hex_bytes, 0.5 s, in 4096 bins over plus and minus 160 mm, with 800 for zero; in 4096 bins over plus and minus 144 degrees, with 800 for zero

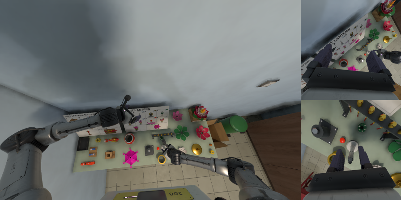R 126 932 -32, -27 93 26, 70 0 71, 40. L -110 590 176, 44 81 38, 74 -8 -67, 94. Base. Camera 1058, 0 91 40, 100 0 0

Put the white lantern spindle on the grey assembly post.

80A7FA8797FF802804ED2800800800800800800000800800800
